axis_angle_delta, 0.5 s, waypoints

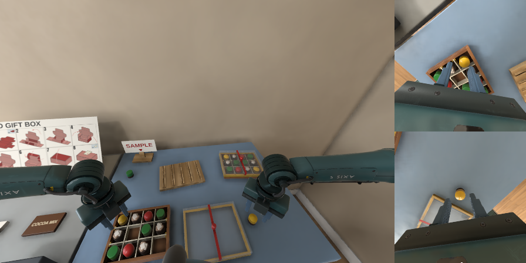R 304 -234 60, 0 0 -100, -69 -72 0, 44. L 345 211 63, 1 0 -100, 71 -70 0, 37. Base. Camera 118 -12 523, 83 -11 -55, -13 -99 0

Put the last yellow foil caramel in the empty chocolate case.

right position: 0.0 0.0 0.0; rotation: -0.80 -0.38 -0.46 0.1
left position: -2.8 0.1 0.6; rotation: -0.01 0.29 -0.96 0.9; gripper: 4.4
base: 0.0 0.0 0.0
